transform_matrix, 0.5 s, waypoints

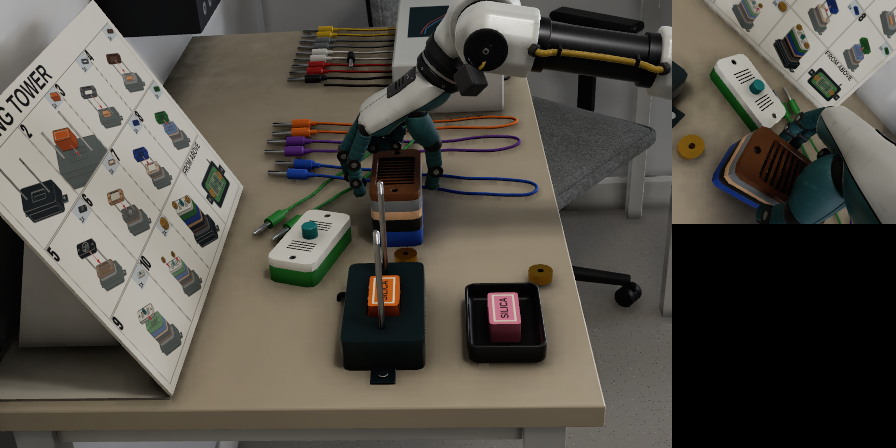R 542 -496 911, -1 -8 -100, 99 -11 0, 69, tips 15 5 124, 23 89 126, 6 89 125, -10 40 66, -22 39 59. Base. Camera 599 524 1441, 1 -87 -50, -100 3 -8
matrix: 0.107 0.994 -0.010 0.542 0.991 -0.108 -0.081 -0.496 -0.081 -0.001 -0.997 0.911; gripper: 0.069; thumb: 0.015 0.005 0.124; index: 0.023 0.089 0.126; middle: 0.006 0.089 0.125; ring: -0.010 0.040 0.066; little: -0.022 0.039 0.059
base: 0.000 0.000 0.000

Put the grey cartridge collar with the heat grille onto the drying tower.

matrix: 0.107 0.994 -0.011 0.542 0.991 -0.107 -0.080 -0.496 -0.081 -0.002 -0.997 0.909; gripper: 0.040; thumb: 0.015 0.012 0.124; index: 0.023 0.077 0.126; middle: 0.006 0.077 0.125; little: -0.021 0.039 0.060
